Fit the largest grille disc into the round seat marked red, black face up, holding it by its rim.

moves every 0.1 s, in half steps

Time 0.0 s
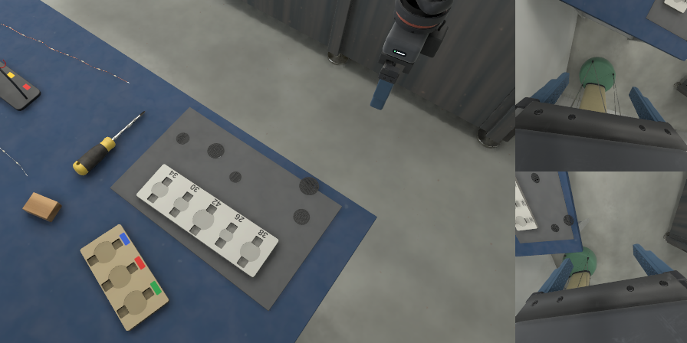C564 R554637359500600500547500588110e668527366 L526627223500600500547500588110e510467154

R501496498 L501498498500500500495
R501496498 L502498499
L501498504500500500493e472520504
L500502523499502498500e446540507
L500508544499502498494e422564517
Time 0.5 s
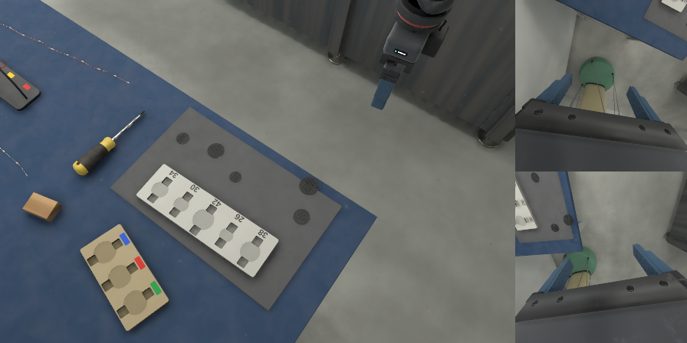C564 R554637359500600500547500588110e668527366 L526627228501600499548500588094e506470154

L501516564497502497500e403586533
L499526581497502497495e416588558
L501498496500500500500
hold
R505494495
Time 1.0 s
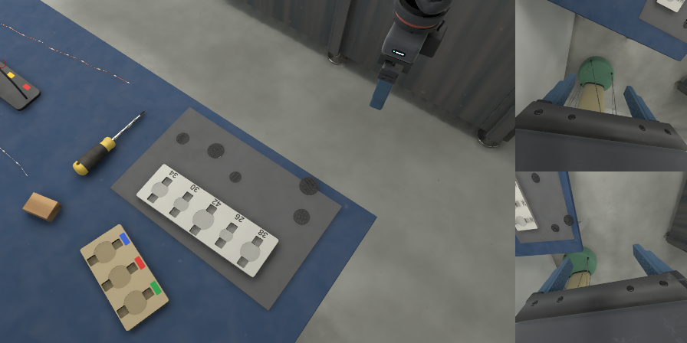C564 R554637359500600500547500588110e668527366 L526628233502600498548501588089e498477156

R503496497
L499498498
hold
Le504500515
Le526484528
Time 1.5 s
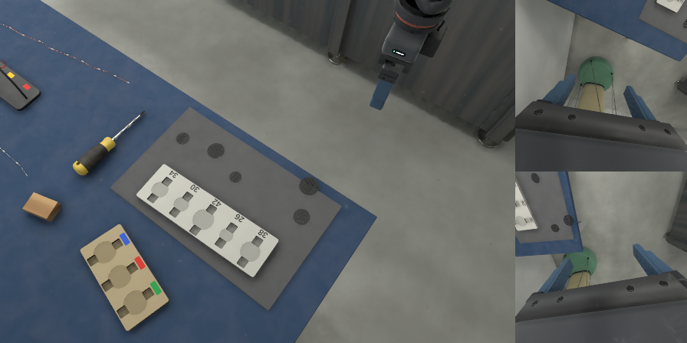C564 R554638359501600499547500588110e668527366 L526629233502600498548501588089e499476157

Le539476535
Le526486528
hold
hold
hold
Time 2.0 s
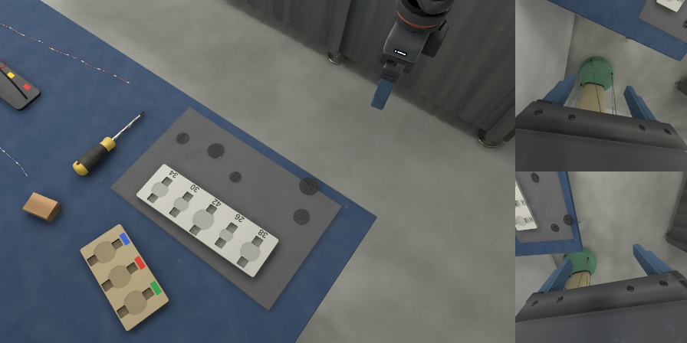C564 R554637359500600500547500588110e668527366 L526628233501600498548501588089e506471161

hold
hold
R506496500
R509496504500502500500
R512496507500504500500
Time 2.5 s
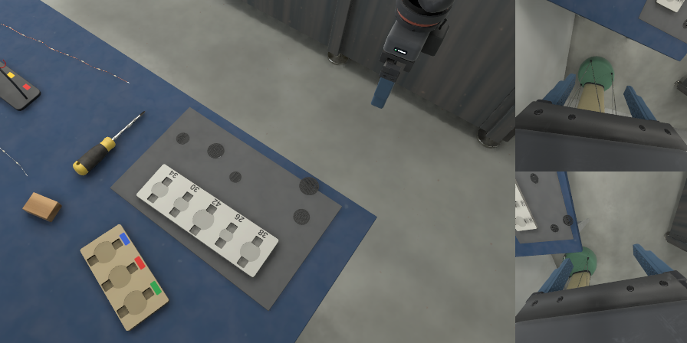C564 R555637360500600499548500588110e669528366 L526628233501600498548501588089e506471161

R513498511500504500500
R516498512500504500500
R519498516500506500500
R521500517502508499500
R524502518500508500500
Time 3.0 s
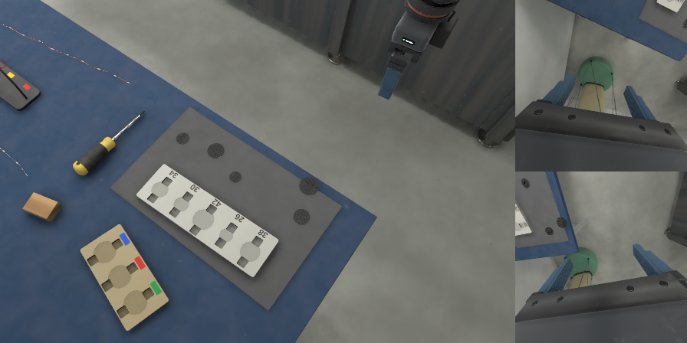C564 R559638364500600499552500585110e675531366 L526628233502600498548501588089e506471161

R524502520501508502500
R529504521500510500500
R531506521500510500500
R531508523498510501500
R531510523498510501500
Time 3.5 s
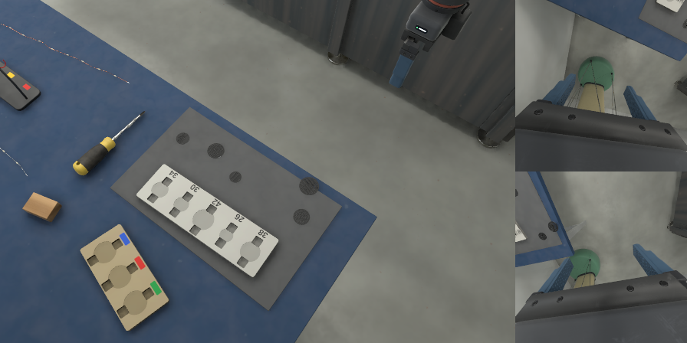C564 R566640371499600498559502580110e684538366 L526628233502600498548501588089e506471161

R531512521498510501500
R530516519498510501500e521536502
R531520516498512499500e524552506
R530522512496512499500e524556506
R528526511496510499500e520554505
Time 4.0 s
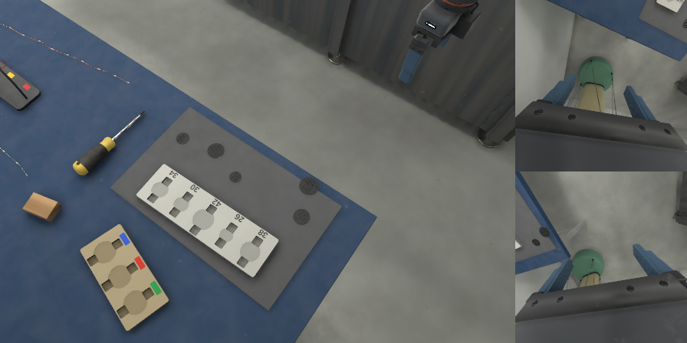C564 R574647377499600494568505573110e693548365 L526628233502600498548501588089e506471161

R523530508496508499500e518560505
R520532505496508499500e516570506
R517534502494508500500e514578506
R512536497494508500500e512588507
R506540492494508500500e510598508 Le494504516
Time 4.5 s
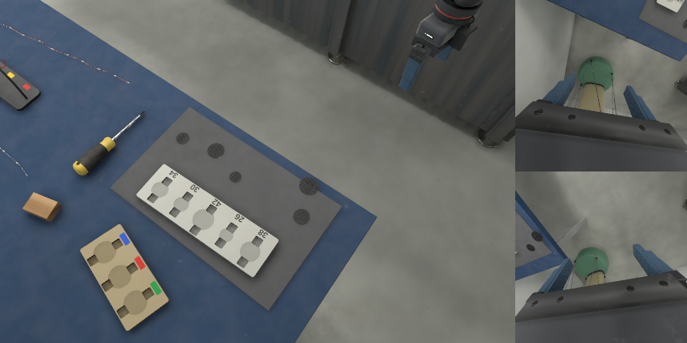C564 R578657378499599489573508567110e698561366 L526628233501600498548501588089e506472159

R502540491494506500500e508598508
R497540488494504500500e500600506 Le492504517
R489542482494502500500
R485544477493502498500 L501498496
R479534477493500498500e479584508
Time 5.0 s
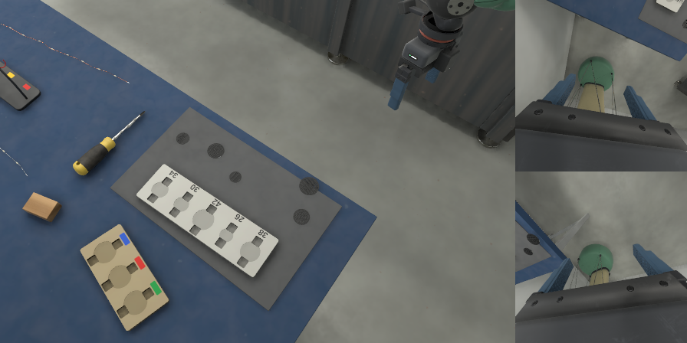C564 R576670375499598482576512564110e698581367 L526628233501600498548501588089e506471160

R474538472493500498500e471584508
R464540468494498500500e461586509
R465536470496498499500e460578507
R464532468495498497500e458568507
R460528467497496497500e448566508
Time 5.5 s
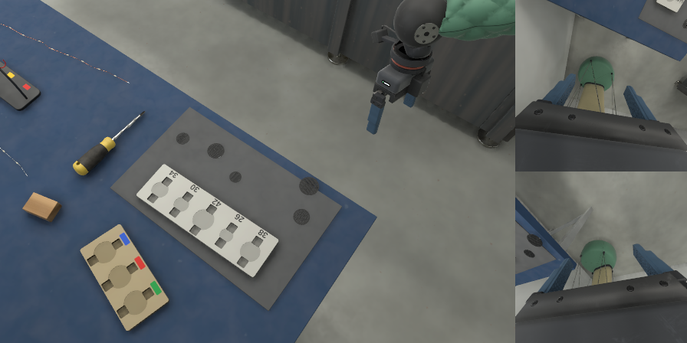C564 R566681367502597476575514564110e690598369 L526628233501600498548501588089e506471161

R454526463498494499500e444564507
R454522463498494499500e444554507
R453518463498494499500e442546508
R453516465499494496500e438544507
R455514465499492496500e438538507
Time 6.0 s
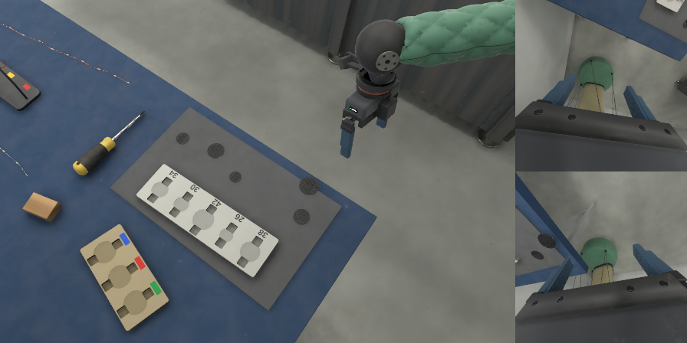C564 R553687358506597475572514568110e676610371 L526628233501600498548501588089e506471161

R453510465501492498500e438532507
R454506467501492498500e437532505
R456504467501492498500e439526504
R459502470503492497500e441522504
R461500471503492497500e438520502
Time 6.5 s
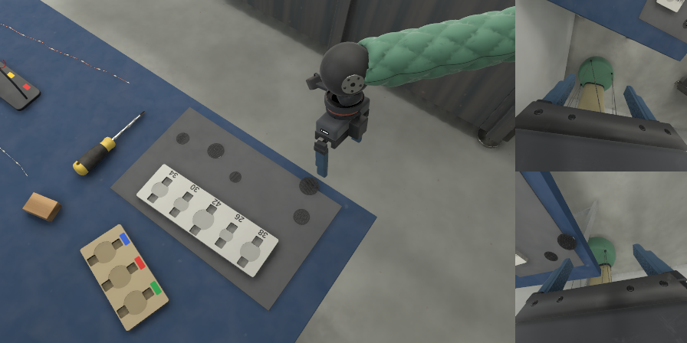C564 R541689350511597477566511574110e661616372 L526628233501600498548501588089e506471161

R461498471501494498500e442516501
R464496475504494499500e447510502
R468496476504494499500e449510502
R471494479504494499500e452508501
R474494480504494499500e454506500
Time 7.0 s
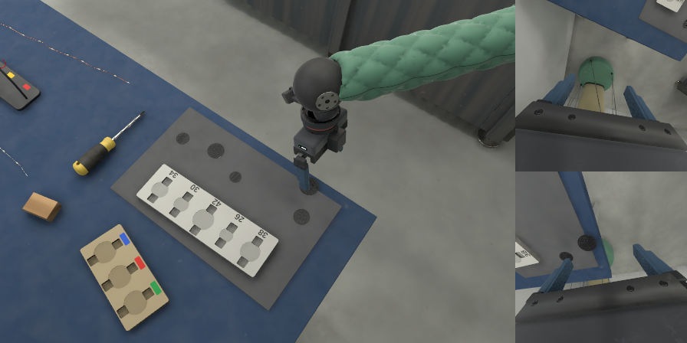C564 R532689344513597480562508578110e649618373 L526628233502600498548501588089e506471161

R476494482504496499500e458506499
R479494485503496497500e465506499
R484494486e466504499
R487496489502496499500e473504499
R489496491e477504498
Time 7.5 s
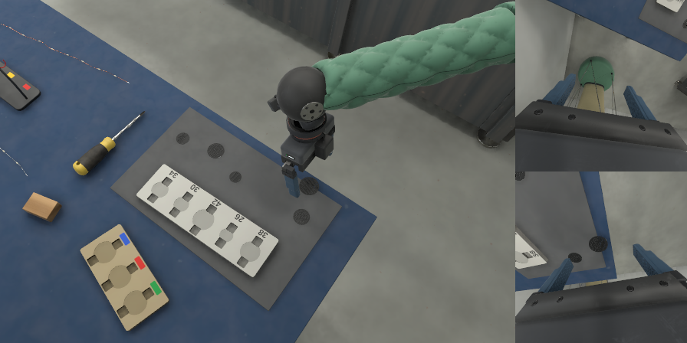C564 R526689340516597483559505581110e641618373 L526628233502600498548501588089e506471161

R493494491
R496494495502500499500
R499496496
hold
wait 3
R503494495
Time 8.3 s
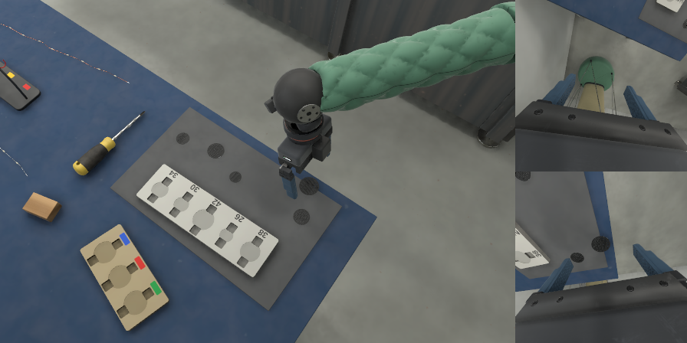C564 R525689340516597484559504581110e639618373 L526628233502600498548501588089e506471161

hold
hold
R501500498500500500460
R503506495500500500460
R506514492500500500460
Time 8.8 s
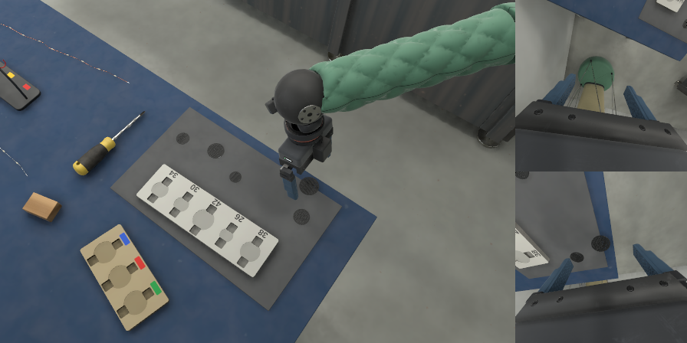C564 R526689339516597484559504581109e640618373 L526628233502600498548501588089e506471161

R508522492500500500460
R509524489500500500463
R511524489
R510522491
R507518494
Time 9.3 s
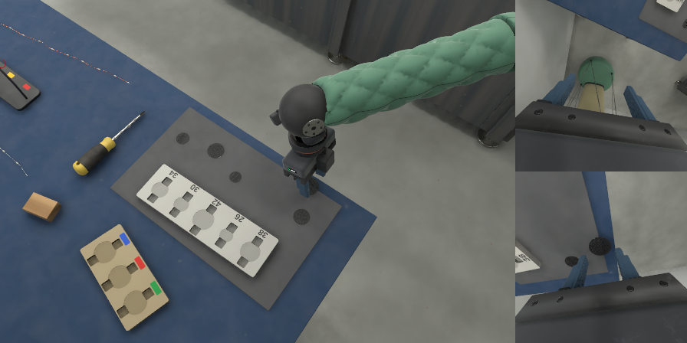C564 R528696337516597483559504581050e641621372 L526628233502600498548501588089e506471161

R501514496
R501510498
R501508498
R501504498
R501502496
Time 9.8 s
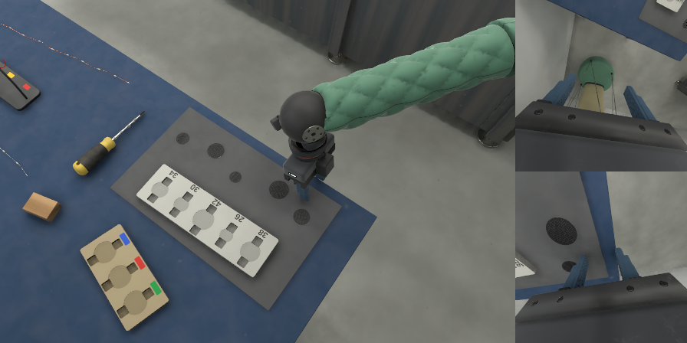C564 R528700337516597483559504581050e641622372 L526628233502600498548501588089e506471161

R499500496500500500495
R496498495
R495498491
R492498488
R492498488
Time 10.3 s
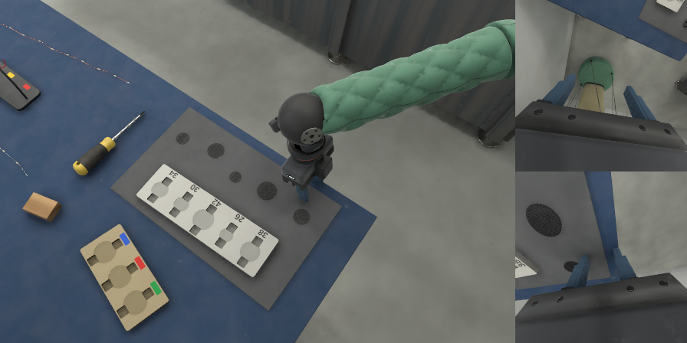C564 R527700336516597483559504581044e640623372 L526628233502600498548501588089e506471161

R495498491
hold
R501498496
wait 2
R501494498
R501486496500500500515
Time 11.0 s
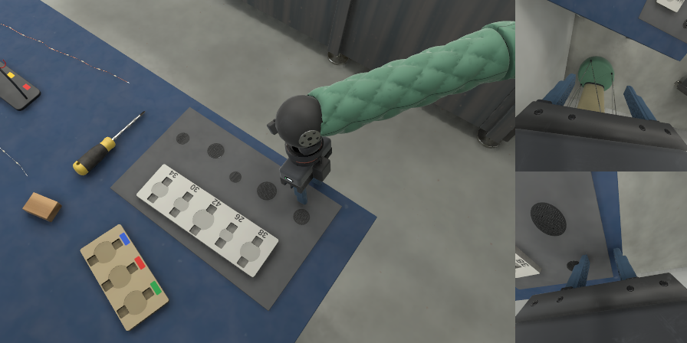C564 R527700335516597483559504581045e639623371 L526628233502600498548501588089e506471161

R493472498
R482464497502500499500e474492503
R459470495504500499500
R434480495506500498500
R424490496505500496500
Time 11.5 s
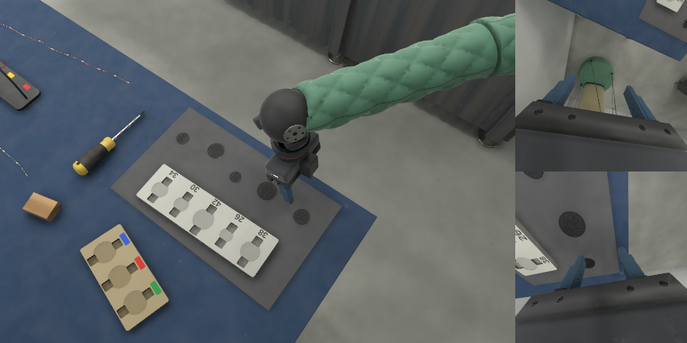C564 R520694334517597485559503581060e630623371 L526628233501600498548501588089e506471161

R426494495503500497500
R449496495
R476496496502500499500
hold
hold
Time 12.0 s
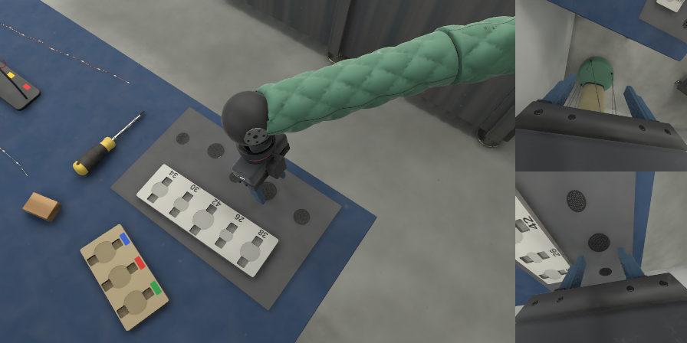C564 R506693334519597487559499581060e619625369 L526628233502600498548501588089e507471161

hold
hold
hold
hold
R499502498500500500497
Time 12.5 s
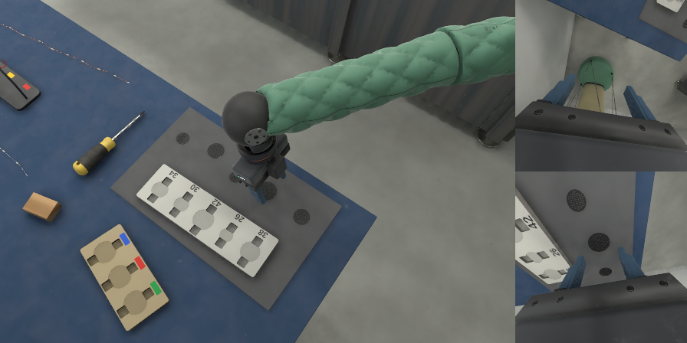C564 R506694334519597487559499581060e618625369 L526628233502600498548501588089e506471161

R499506498500500500491
R498512499
R496516499
R498518499
R498514499
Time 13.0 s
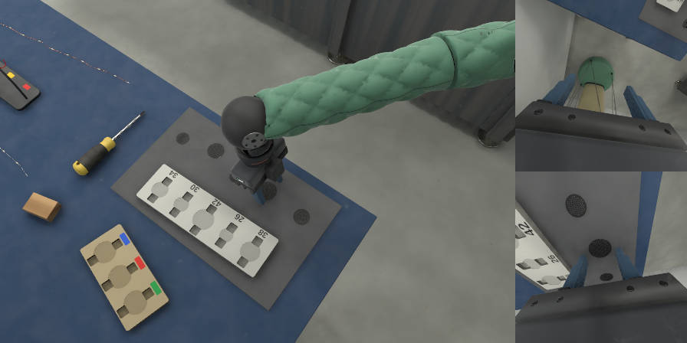C564 R505698334519597487559500581051e618627368 L526628233501600498548501588089e507471161

R499510498
R499506498
R501502498
R502500499502500501495
R505500503
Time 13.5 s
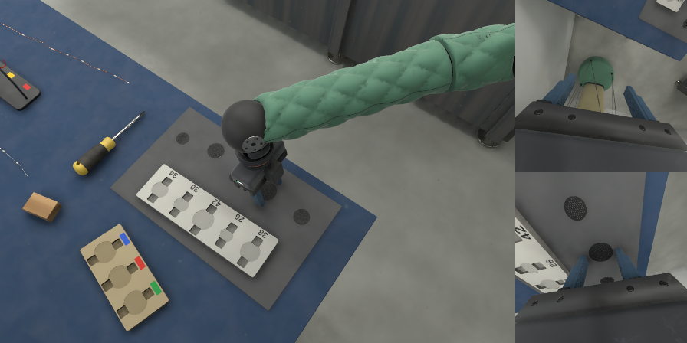C564 R505700334518597487559500581051e617628367 L526628233501600498548501588089e507471161

R511500509
R518500520499500498500
R525500530e512490505
R527500532
R527500532
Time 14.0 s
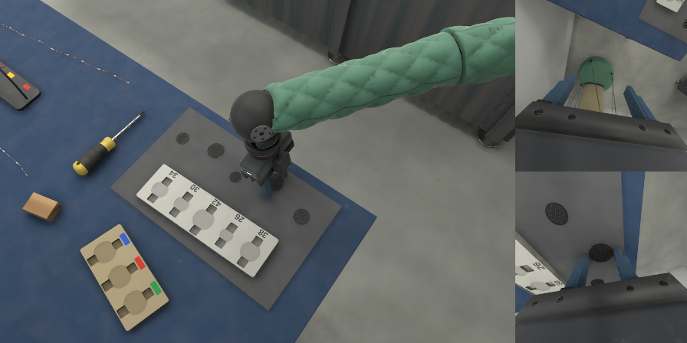C564 R509700340518597487559500581044e622625369 L526628233502600498548501588089e507471161

R521500525
R515500519
R508502508497500503500
R505502503493500506500
hold
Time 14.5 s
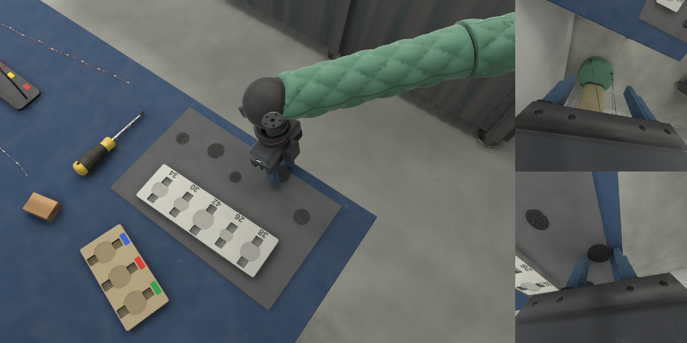C564 R513700345517597485559503581046e628624370 L526628233502600498548501588089e506471161

hold
R501500496
hold
R501500496500500500497
hold
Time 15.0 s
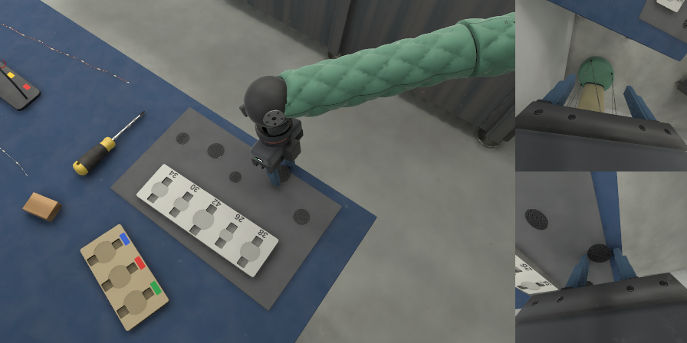C564 R513700345516597484559504581045e628624370 L526628233502600498548501588089e506471161

hold
R501500496502500499497
R501500496502500499497
hold
R499500498500500500497
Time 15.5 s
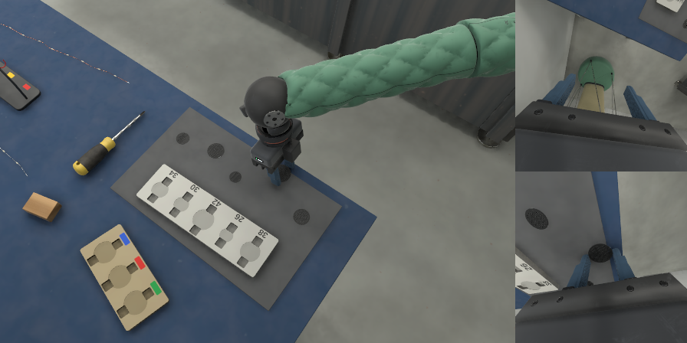C564 R513700345515597484559504581042e628624370 L526628233502600498548501588089e506471161

R499502498498500501500
R501502496496500501500
hold
R501500496
R501496496
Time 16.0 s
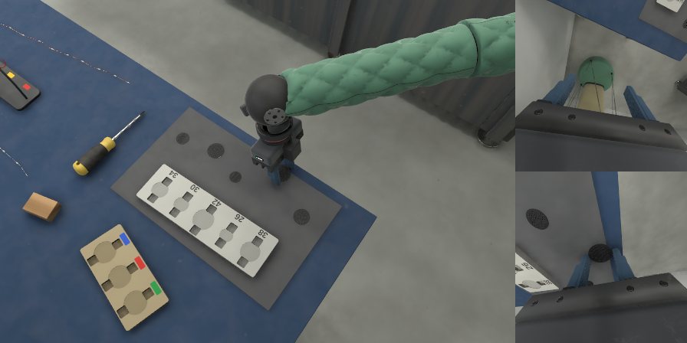C564 R513700345515597482559506581041e628625370 L526628233502600498548501588089e506471161

R501492496
R501480496
R497464497
R489456489
R480456479500502500500
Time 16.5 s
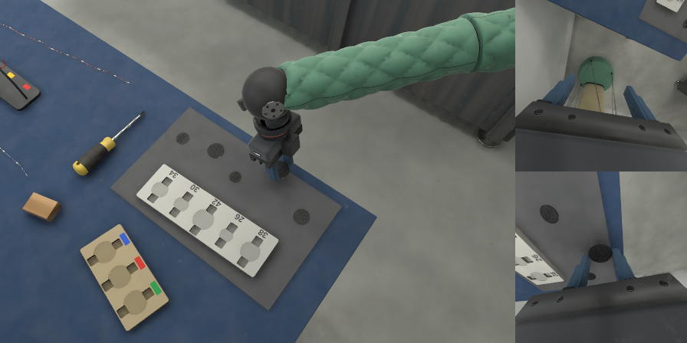C564 R511693344515597482559506580041e628623371 L526628233501600498548501588089e507471161

R459464466502506499500
R437474453502508499500e427510485
R421486441500508500500e409516477
R415492434500508500500
R413496431502508499500
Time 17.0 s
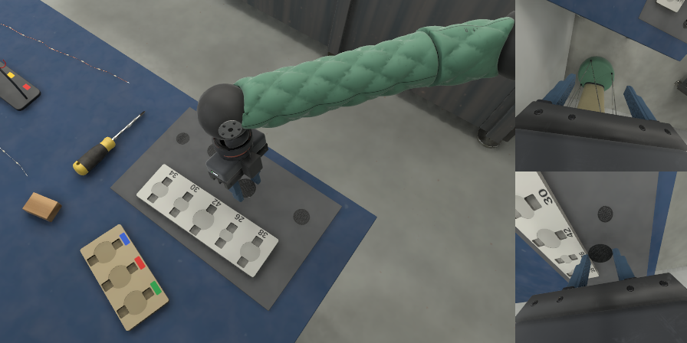C564 R492689330514597481565505576041e610626367 L526628233502600498548501588089e506471161

R413496433502508499500
R414496430502506499500
R413496431502506499500e397512451
R410496429502508499500e396508448
R411496431500508500500e399508443
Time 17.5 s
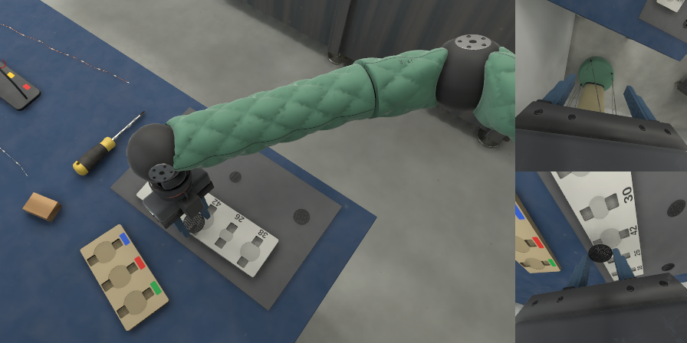C564 R469689313514597481570503572041e584629355 L526628233501600498548501588089e507471161

R411496433501508502500
R411496433502508501500
R418500435502508499500
R425502438502508499500
R436506447502508501500
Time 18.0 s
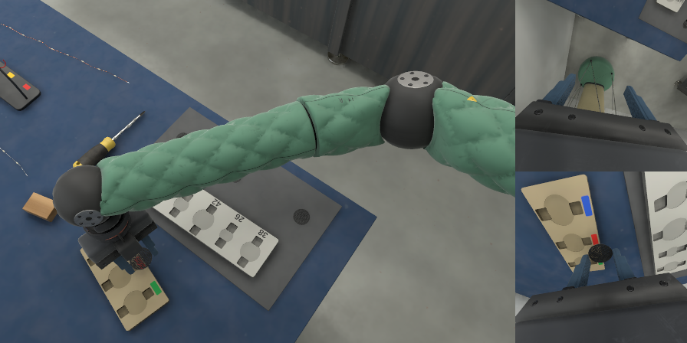C564 R444690294514597481576502566041e561631338 L526628233502600498548501588089e507471161

R447510459502508501500e439500444
R463512471500508500500e454500454
R475512478500506500500
R488510487
R496508493501502502500
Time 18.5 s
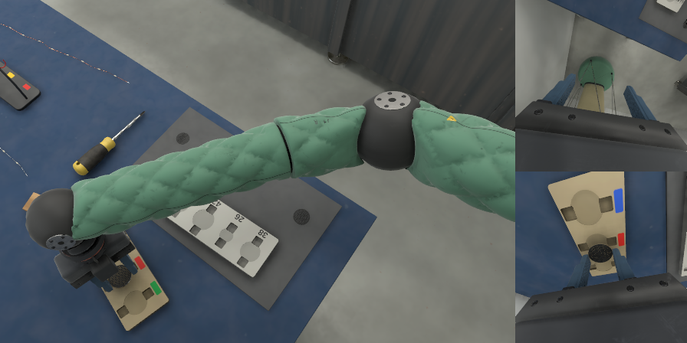C564 R436694288513597481579501562041e552631330 L526628232502600498548501588089e507470162

R499506498
hold
R501500498
hold
hold
hold
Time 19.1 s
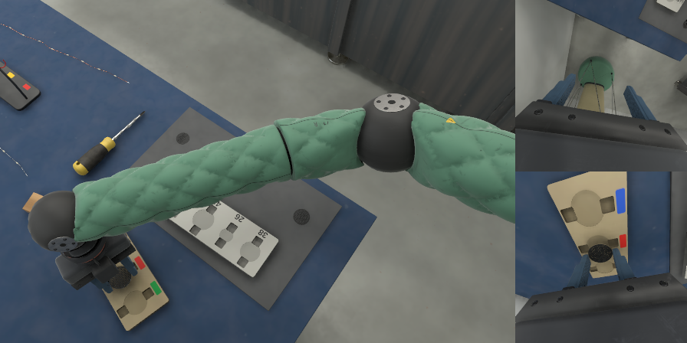C564 R436695288512597481579502561041e552632329 L526628232502600498548501588089e507471161

hold
R500500500
R500502500
R499504502
R495506504
R496508501
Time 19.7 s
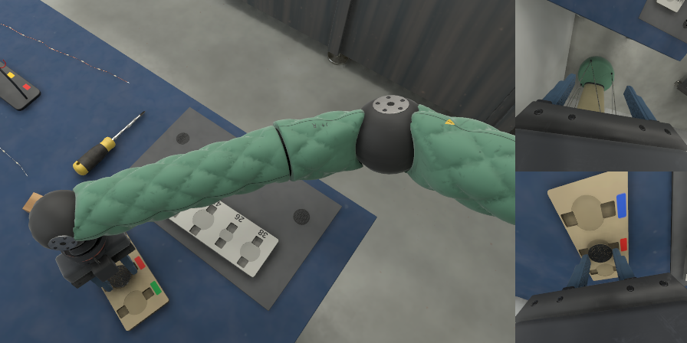C564 R435697289512597481579502561041e551632328 L526628232502600498548501588089e507471162

R498506501
R500504500502502499500
R502502499
R502500499
hold
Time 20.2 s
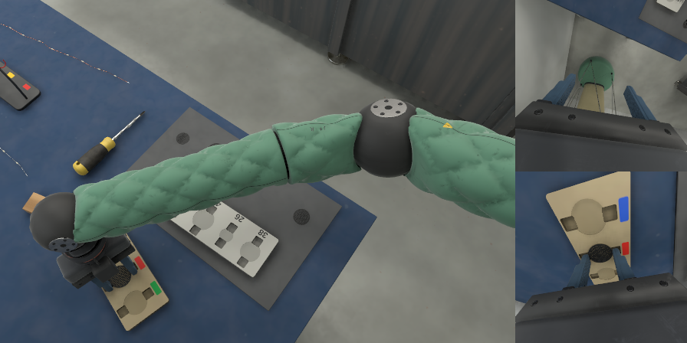C564 R434699289513597481579501561041e551633328 L526628232502600498548501588089e507470162

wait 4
R501494498
hold
R501496498
R501498498
R501500498
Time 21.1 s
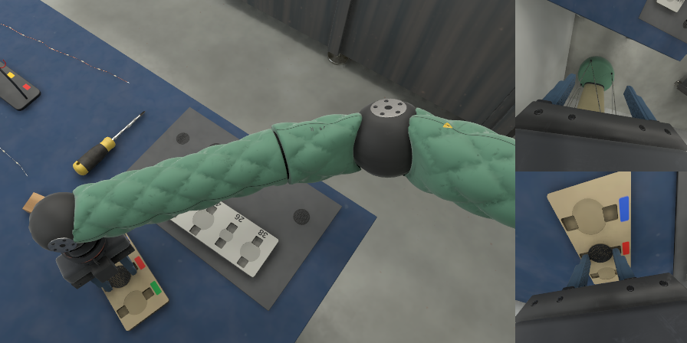C564 R434699289513597481580501561041e551633327 L526628232502600498548501588089e507471162

hold
hold
hold
R501496498500500500506
hold
hold
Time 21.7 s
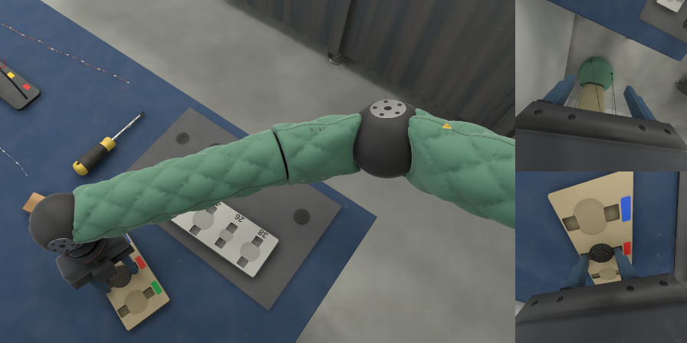C564 R434699289513597481579501561047e551633327 L526628232502600498548501588089e507471162

hold
R502494499
R502492499
R502480499
R501464498
R501446498
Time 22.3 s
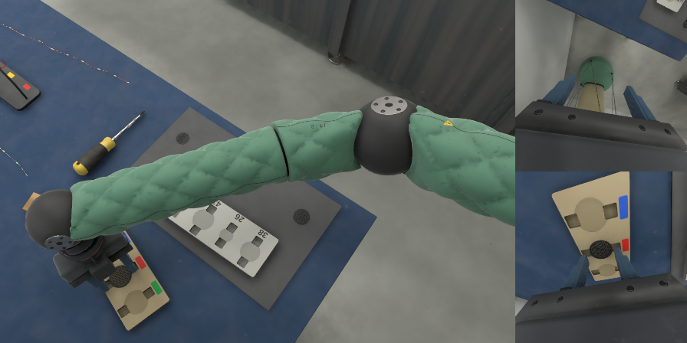C564 R434696289513597481580501561047e551631328 L526628232502600498548501588089e507471162

R503436497e490474503
R501432498500500500512e486470502
R501442498
R501458498
R502474499
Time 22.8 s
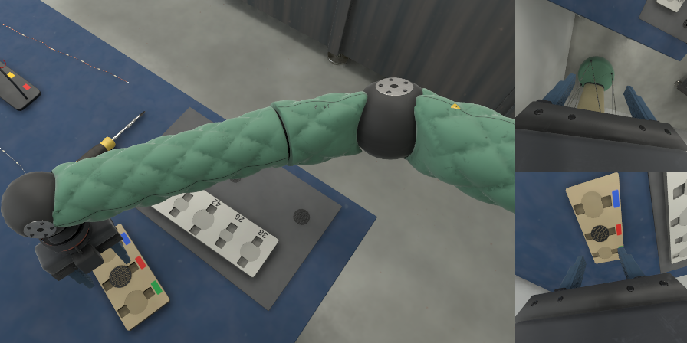C564 R434681289512597481579501561059e550625331 L526628232502600498548501588089e507471161

R501488498
hold
R501496498
hold
hold
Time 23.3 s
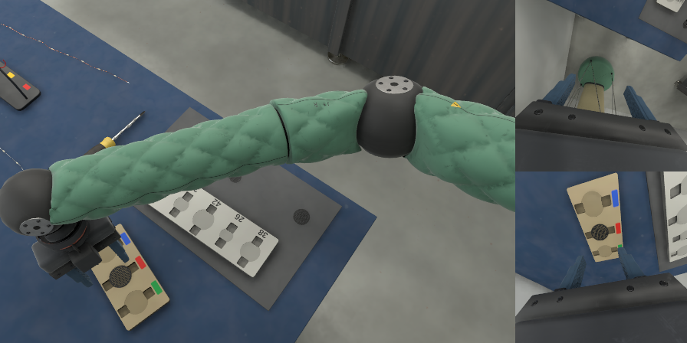C564 R434679289513597481580501561059e550625332 L526628232502600498548501588089e507471161

hold
hold
hold
hold
hold
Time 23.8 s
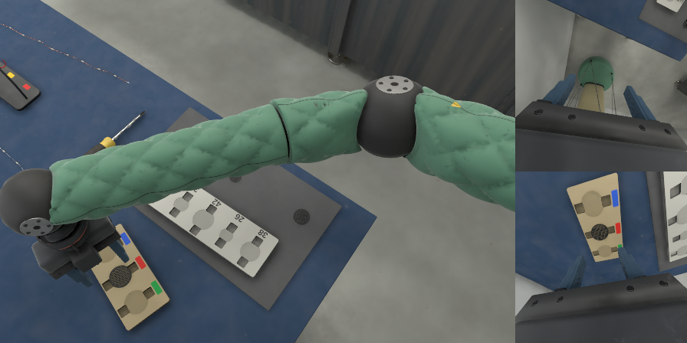C564 R434679289513597481580501561059e550625332 L526628232502600498548501588089e507471161

done
